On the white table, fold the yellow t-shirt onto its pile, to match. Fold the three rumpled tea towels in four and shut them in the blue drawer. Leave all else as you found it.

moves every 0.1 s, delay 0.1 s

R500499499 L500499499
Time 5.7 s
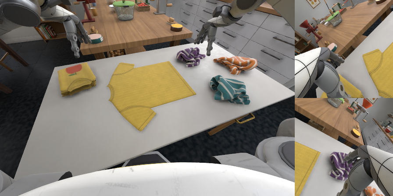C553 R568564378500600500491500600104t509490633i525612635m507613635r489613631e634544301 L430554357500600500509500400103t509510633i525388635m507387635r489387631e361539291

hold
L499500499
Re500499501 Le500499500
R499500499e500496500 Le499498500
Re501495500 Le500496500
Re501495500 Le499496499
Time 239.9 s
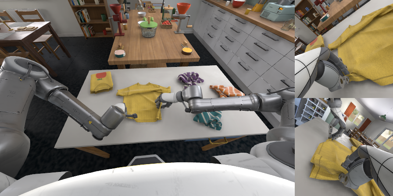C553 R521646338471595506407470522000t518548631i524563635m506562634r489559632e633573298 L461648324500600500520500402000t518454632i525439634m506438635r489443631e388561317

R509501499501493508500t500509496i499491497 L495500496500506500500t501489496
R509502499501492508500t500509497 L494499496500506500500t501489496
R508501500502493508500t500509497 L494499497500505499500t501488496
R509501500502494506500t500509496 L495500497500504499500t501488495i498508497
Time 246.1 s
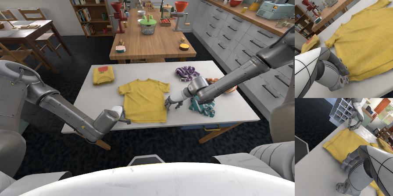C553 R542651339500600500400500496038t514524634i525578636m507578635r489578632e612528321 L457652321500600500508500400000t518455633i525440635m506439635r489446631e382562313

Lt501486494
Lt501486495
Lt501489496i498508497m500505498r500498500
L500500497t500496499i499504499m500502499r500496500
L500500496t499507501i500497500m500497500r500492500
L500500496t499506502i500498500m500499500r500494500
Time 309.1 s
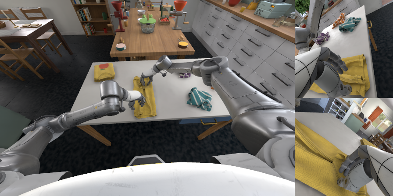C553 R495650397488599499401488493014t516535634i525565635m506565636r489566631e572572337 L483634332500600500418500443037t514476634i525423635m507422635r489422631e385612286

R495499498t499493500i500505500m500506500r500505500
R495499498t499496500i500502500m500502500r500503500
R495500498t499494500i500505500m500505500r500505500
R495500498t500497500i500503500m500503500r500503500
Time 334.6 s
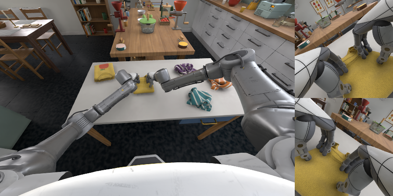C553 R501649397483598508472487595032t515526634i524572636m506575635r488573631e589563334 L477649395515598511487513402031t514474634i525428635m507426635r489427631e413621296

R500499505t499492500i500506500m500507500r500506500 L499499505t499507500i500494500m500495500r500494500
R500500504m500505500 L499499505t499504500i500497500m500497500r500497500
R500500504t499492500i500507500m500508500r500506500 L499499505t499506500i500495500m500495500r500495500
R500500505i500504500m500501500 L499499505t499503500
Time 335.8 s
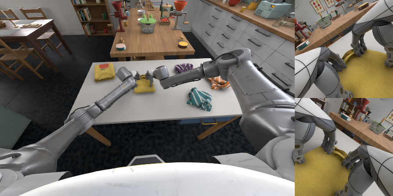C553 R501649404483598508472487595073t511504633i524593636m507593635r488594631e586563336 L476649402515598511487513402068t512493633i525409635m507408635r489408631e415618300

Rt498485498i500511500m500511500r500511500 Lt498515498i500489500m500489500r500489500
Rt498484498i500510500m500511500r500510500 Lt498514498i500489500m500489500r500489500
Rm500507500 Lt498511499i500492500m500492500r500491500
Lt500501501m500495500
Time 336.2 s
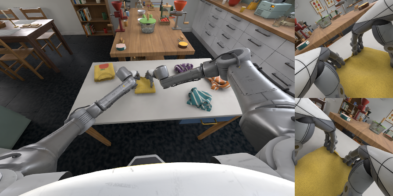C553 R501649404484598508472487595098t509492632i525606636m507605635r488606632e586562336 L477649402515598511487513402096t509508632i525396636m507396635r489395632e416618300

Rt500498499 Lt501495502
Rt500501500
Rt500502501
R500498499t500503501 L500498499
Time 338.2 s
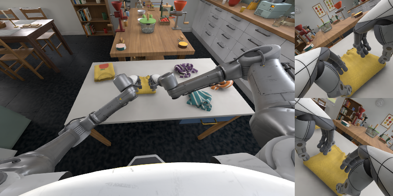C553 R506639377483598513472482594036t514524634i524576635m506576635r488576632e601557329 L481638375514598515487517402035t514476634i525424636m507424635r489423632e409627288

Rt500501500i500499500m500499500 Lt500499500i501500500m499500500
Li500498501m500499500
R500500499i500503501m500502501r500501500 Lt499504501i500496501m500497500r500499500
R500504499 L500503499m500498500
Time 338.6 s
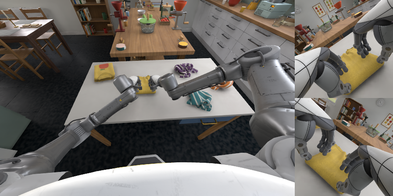C553 R506639376483598513472483594033t515526634i524575635m506575635r488576632e601557329 L481639375514598515487517402032t515474634i525425636m506425635r489423632e409627287

R501509499t500499500 L500509499501500500500
R501514499501500500500m500501500 L501514498
R501516498 L502517498
R501517498 L502517498501501500500
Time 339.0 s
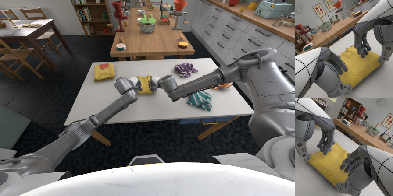C553 R507644376484598513472482594035t514525634i524576636m507577636r488577632e601563329 L482643375514598515487517402035t514475634i525424635m506423635r489423632e410629285

R501515498 L501516498
R500511499501500500500 L501512499501500500500
R500508499e498506500 L501508499
hold
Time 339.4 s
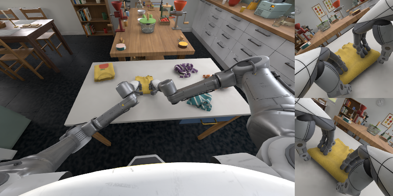C553 R507649376484598514472482594036t514525634i524576636m507577636r488577632e601567328 L482649374514598516486518403035t514475634i525424635m506423635r489423632e411631282

hold
L500500499
R500500499
hold
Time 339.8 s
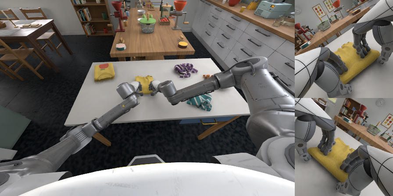C553 R507650376483598514472481594036t514525634i524576636m507577635r488577632e601567328 L482650374514598516486518403035t514475634i525424635m506423635r489423632e411631282

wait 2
R499500499 L499500499
R499501499 L500501499m501500500
R499502499
R500502500
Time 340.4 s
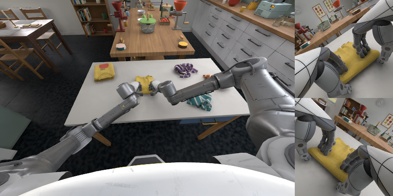C553 R507651376483598514472481594036t514525634i524576636m507577635r488577632e601568328 L482651374514598516486518403035t514475634i525424635m507423635r489423632e411631282

L500501500
Rt500501500i500498500m500498500r500498500 Lt500498500i500502500m500501500r500502500
R499502500t500503500i500497500m500499500r500495500 Lt500497500r500505500
Rt501509499i500494499m500498500r500494500 L499500501t501492499i500505499m499502500r500506500
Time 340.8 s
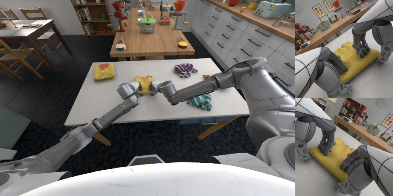C553 R507651377483598514472481594035t514525634i524575636m507576635r488576631e601568329 L482651375514598516486518403033t515474634i525425635m507424635r489424632e411631282

R499502501t501516497i500491498m500496499r500494500 Lt500498500i500503500m499502500r500502500
Rt501515497i499491498m500495499 L500500501t500498500i500504500m500504500r500502500
R500501500t501515495i499490497m500494499r500496500 L500500501t500499501m500504501r500502500
R500501500t500512496i499491498m500494499r500496500 L499499501t500497500i500504500m500504500r500504500
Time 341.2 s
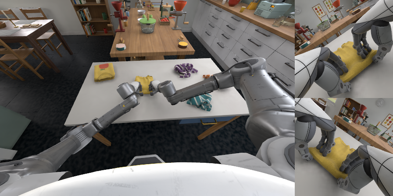C553 R507651377483598515472481594014t517540632i524567634m507572634r488570632e600568329 L483651375514598516486518403026t515470634i525429635m507427635r489428632e411631282

Rt500509497m500494499r500496500 Lm500505500
R499502500t499507498i500493498 L499500501t501493498i500504499m500502499r500505500
R499502501t500508498i499492498m500496500r500497500 L500501501t501485496i499508498m500504499r500505500
Rt500509498m500496500r500497500 L500501501t502480493i499511496m500505498
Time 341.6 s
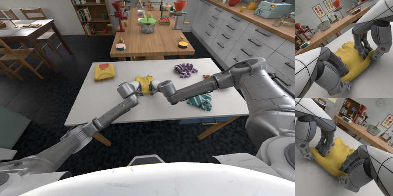C553 R507651378483598515472481594006t518544631i524564634m507567633r488566632e600568329 L482651376514598516486518403017t516465633i525433635m507431635r489433632e411631283

R500502500t500509497i499492498m500496500 L500500501t501484495
R500502501t500510496i499491497m499495499r500497500 L500501501t500489496i499508498m500504499r500502499
Rt500510496i499490497r500497500 L499501501t500490497
R500503501t500511496 L499501502t500490496i499508498m500504499r500502500
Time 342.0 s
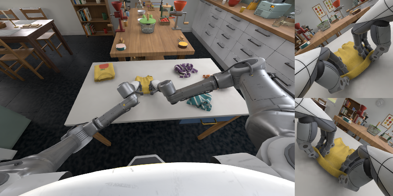C553 R507651379483597515472481594004t518544631i524563634m506565634r489563632e600568329 L483651377514598517486518403004t518456631i525437634m507434634r489436631e412631283

R500503501t500511496m500496499 Lt500489496i499508497m500504499r500502500
R500502501t500512496m500496499r500498499 L500502502t500488496i499509497m499504499r500503500
Rt500512496m500496499 Lt500488496
Rt500512496i499490497 Lt500488495m500504499
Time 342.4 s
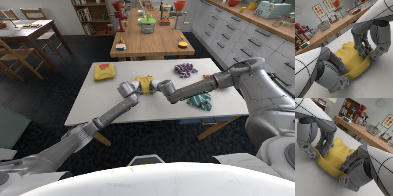C553 R507651380483598515472481594004t518544632i524563634m506564634r489562631e600568329 L483651378514598517486518403003t518456632i525438634m506435634r489438631e412631284

Rt500513496m500495499r500498500 L499501500t501487495m500504499r500502500
Rt501513495 Lt501487495
Rt501513495 Lt501487495
Rt501514494i499489496m500495498r500498500 Lt501487495i498509497m500505499
Rt501514495 Lt501487495
Rt501514495 Lt501487495
Rt501514494 L499502500t501486495i499510497
Rt501514494m500494498r500498499 Lt501486495r500502500
Rt501514494 Lt501486495
R500501500t501514494 L499500500t501485494i499510496m500505498
R500496501500500500500t501514495 L498495501501500500500t501485494r500502499
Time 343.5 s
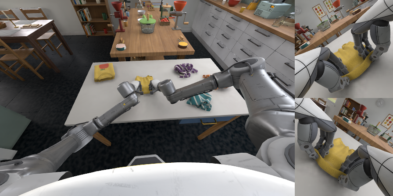C553 R507651380483598515472481594003t518544632i525562635m507563634r488560632e600568329 L483651378514598517486519403003t518456632i524439635m506436634r489439632e412630284

R500489502501500500500t501514495 L498488502502500500500t501485494
R500481503502501500500t501514495 L498480503502499500500t501485494
R501476502502501501500t501515495i498489496 L498475502503499500500t501485494
R501474501502500501500t501515494e503483501 L499473501503500500500t501485494
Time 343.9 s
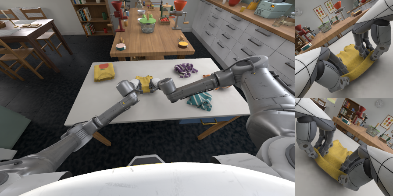C553 R507645380483597517473479594003t518544632i525562635m507563635r488559631e601564328 L482645379514597519487521403002t518456632i525439635m507436634r489440632e411629285

R500474501502500500500t501515494i498488496r500498500 L499473501t501485494
R500474502t501515494 L499473502t501485494
R500474502499500500500t501515495 L499474501t501485494
R500474501t501515494m499494498 L499474500499500500500t501485494r500502500
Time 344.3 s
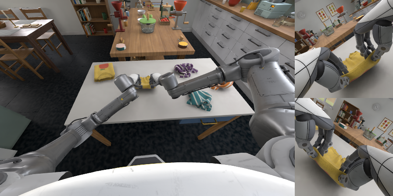C553 R507635382483597518473478594003t518544632i524562635m507563635r488559632e603556329 L482634380514597521487523404002t518456632i525438635m507436634r489440632e411626290

R500474501499500499500t501515494i499487495e499476501 L499474500t501485494i498511496e499486516
R500473500499500499500t501515494m499493498r500498499e499475501 L499474501499500500500t501485494m500505498
R500473500498500500500t501515494e500475500 L498474500498500500500t501485494
R500474500498500500500t501516494m500493497 L499473499498500500500t501485494e502486515
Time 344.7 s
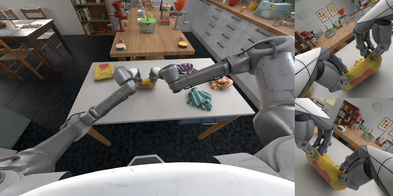C553 R507624382483597516473479594003t518544633i526562635m506563636r488558632e603546329 L481623380514597519487521403002t518456632i524438635m507437634r489441632e411620295

R500473499498500499500t501516494 L499473499497500500500t501485494
R500474498496500499500t501516494r500498500 L499474498496500500500t501485494
R499471498496500500500t501516493m500493497 L499471498496500500500t501485494
R499473496496500500500t501516493i497487495e497472497 L499472496496500500500t501485494m499505498
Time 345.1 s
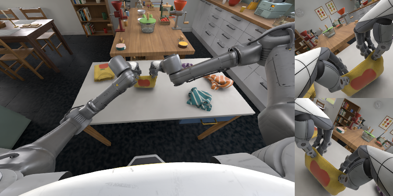C553 R507614382483598513473483595003t518544633i526562635m506563636r488558632e603538328 L481614380515598516487518402002t518456632i524438635m507437634r489441632e412616301

R499473495496500499500t501516493 L499473495496500500500t501485494
R499475495496500499500t501516493 L499476494496500500500t501485494
R498478493495500499500t501516493 L498479492495500500500t501485494
R495480489495500499500t501516493 L495480490495500500500t501485494
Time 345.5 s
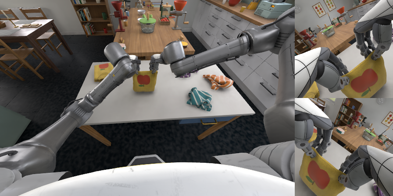C553 R507602380483598506473490596003t518543633i525562635m506563635r488558632e603525325 L481602378515598509487511401002t518456632i524438635m506437634r489441632e414609308

R493482486496500499500t501517493 L492482486496500500500t501485494
R491485483497500499500t501517493 L490485483497500500500t501485494e492492503
R490488483497500500500t501517493 L490489483497500500500t501485494e486490502
R492492486t501517493 L491492486497500500500t501485494e485490502
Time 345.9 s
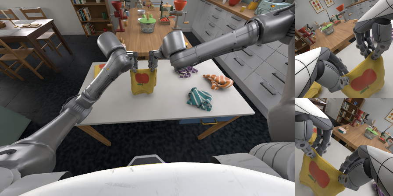C553 R504595374484599500473495596003t517543633i525562635m506562635r488557632e601519325 L478595372515599504487506401002t518456632i524438635m506437634r489441632e411605309

R495495490498499499500t501517493 L494494491t501485494e488492501
R498497495t501517493 L497497495t501485494
Rt501517493 Lt501485494
Rt501517493 Lt501485494
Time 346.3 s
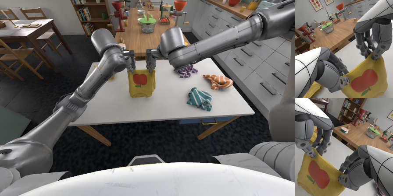C553 R502594371485599498472498596003t517543633i525562635m506562635r488557632e600517325 L476594369515599502487504401002t518456632i524438635m506437634r489441632e408604309

Rt501517493 Lt501485494
Rt501517493 Lt501485494
R500499498t501517493 L499499498t501485494
R500498494t501517493 L500498494t501485494e495497500
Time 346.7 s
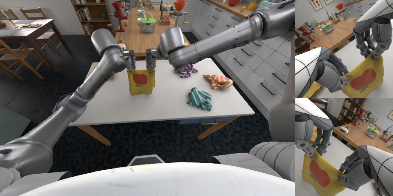C553 R502594371485599498472498596003t517543633i525562635m506562635r488557632e600517324 L476594369515599501487503401002t518456632i524438635m506437634r489441632e408604309

R501498489t501517493 L500498489t501485494e491494500
R501497483501500501500t501517493 L501497484t501485494e486491500
R501497480t501517493 L502497480499501500500t501485494e484489500
R502497480t501517493 L501497481t501485494e483486501
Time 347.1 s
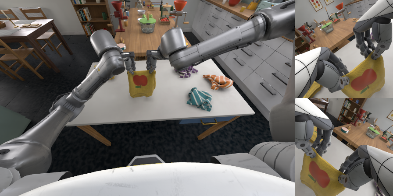C553 R502593366484599499472497596003t517543633i525562635m506562635r488557632e602517323 L477593364515599502487504401002t518456632i524438635m506437634r489441632e403600309

R502498482t501517493 L501497483t501485494e483486501
R500498486t501517493 L501498486t501485494e487488501
R500498490t501517493 L500498490t501485494e490492500
Rt501517493 L500499494t501485494e496496500
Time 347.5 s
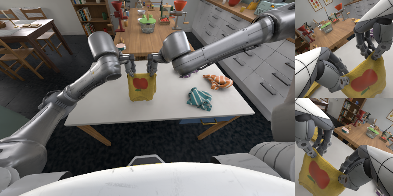C553 R503593360484599499472496596003t517543633i525562635m506562635r488557632e603516322 L477592358515599501487503401002t518456632i524438635m506437634r489441632e397595310

Rt501517493 Lt501485494e499499500
Rt501517493 Lt501485494
Rt501517493 Lt501485494
Rt501517493 Lt501485494
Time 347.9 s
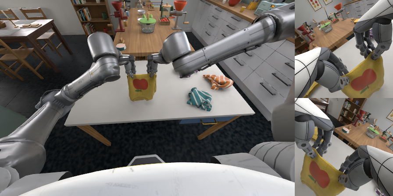C553 R503593359484599499472497596003t517543633i525562635m506562635r488557632e603516322 L477592357515599501487503401002t518456632i524438635m506437634r489441632e397595310

Rt501517493 Lt501485494 B503502502
Rt501517493 Lt501485494 B510506507
Rt501517493 Lt501485494 B519512513
Rt501517493 Lt501485494 B528518519
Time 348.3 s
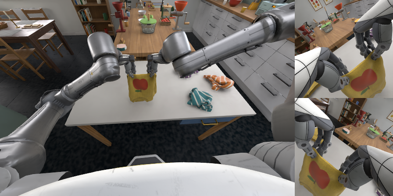C553 R503592360483599499472496596003t517543633i525562635m506562635r488557632e600517326 L477592358515599501487503401002t518456632i524438635m506437634r489441632e394595312

R496501502500500499500t501517493 Lt501485494 B536524524
R497500500t501517493 L497500501500500499500t501485494 B543528528
Rt501517493 Lt501485494 B547531532
Rt501517493 L499499498t501485494 B549532533
